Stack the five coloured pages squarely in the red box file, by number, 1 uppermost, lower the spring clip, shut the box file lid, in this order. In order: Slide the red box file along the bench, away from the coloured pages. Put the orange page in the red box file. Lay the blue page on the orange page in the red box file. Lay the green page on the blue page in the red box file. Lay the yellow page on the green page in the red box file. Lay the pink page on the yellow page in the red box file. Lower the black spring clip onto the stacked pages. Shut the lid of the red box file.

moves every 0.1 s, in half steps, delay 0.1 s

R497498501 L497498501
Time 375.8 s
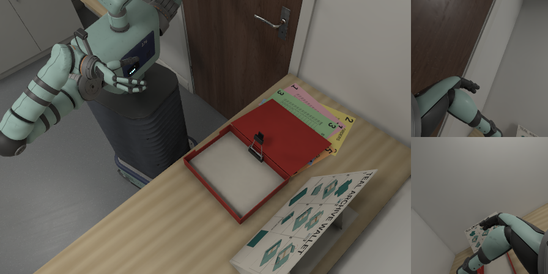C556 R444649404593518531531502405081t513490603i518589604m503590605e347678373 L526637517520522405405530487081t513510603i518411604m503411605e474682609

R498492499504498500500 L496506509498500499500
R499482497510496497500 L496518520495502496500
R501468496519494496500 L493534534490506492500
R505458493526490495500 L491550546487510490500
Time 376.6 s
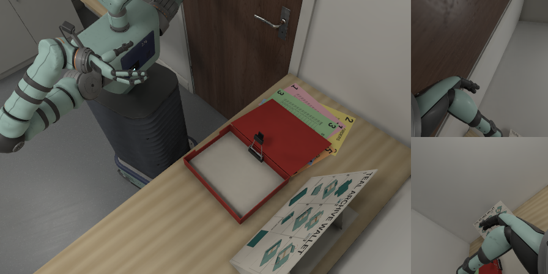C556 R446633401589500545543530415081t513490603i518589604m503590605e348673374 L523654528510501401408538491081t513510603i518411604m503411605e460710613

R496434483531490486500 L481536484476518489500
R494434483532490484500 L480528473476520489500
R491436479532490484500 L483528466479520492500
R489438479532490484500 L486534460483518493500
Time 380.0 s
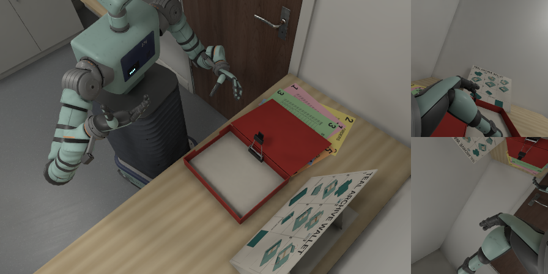C556 R444639367541409489584533542081t513490603i518589604m503590605e361727374 L500719442469528409411525538081t513510603i518411604m503411605e474763543

hold
hold
hold
hold
B503507494
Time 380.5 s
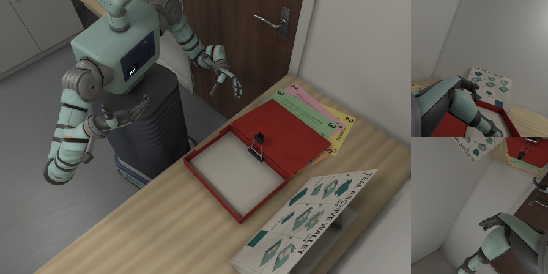C556 R443639368541409489584533542081t513490603i518589604m503590605e361726374 L500719443469528409411525538081t513510603i518411604m503411605e475763544

B509520482
B516533469
R516494515 B522543461
B524547457
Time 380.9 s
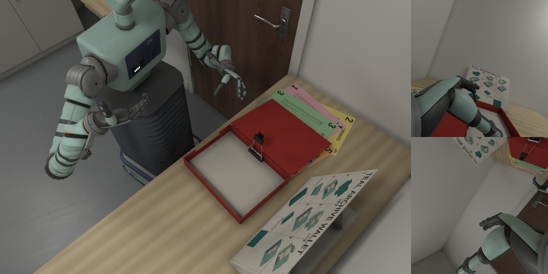C556 R444639371540409486588533535081t513490603i518589604m503590605e363726384 L507719442462528412415526545081t513510603i518411604m503411605e491763545

B523546458
B519538465
B513527475
B506513488
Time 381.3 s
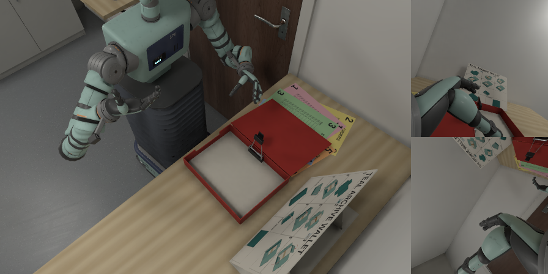C556 R449638377539410482591534525081t513490603i518589604m503590605e367726397 L519719439452527417420525554081t513510603i518411604m503411605e511763543

hold
hold
hold
hold
